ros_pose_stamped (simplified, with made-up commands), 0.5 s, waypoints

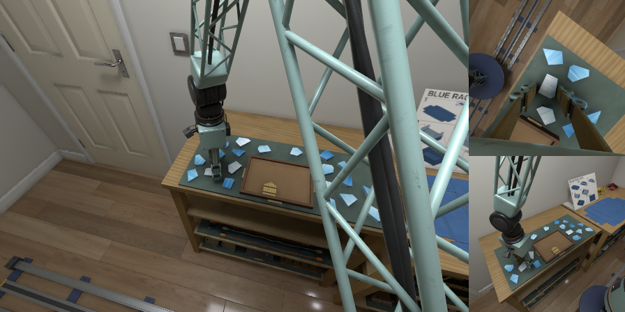R 544 431 44, 0 0 -100, 90 44 0, 60. Camera 57 230 674, 66 17 -73, 25 -97 0
pose: {position: {x: 0.5435, y: 0.4310, z: 0.0441}, orientation: {x: -0.530, y: -0.848, z: 0.001, w: 0.001}}
gripper: {position: 0.0602}

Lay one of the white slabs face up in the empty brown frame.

pose: {position: {x: 0.5432, y: 0.4308, z: 0.0449}, orientation: {x: -0.530, y: -0.848, z: 0.000, w: 0.001}}
gripper: {position: 0.0424}
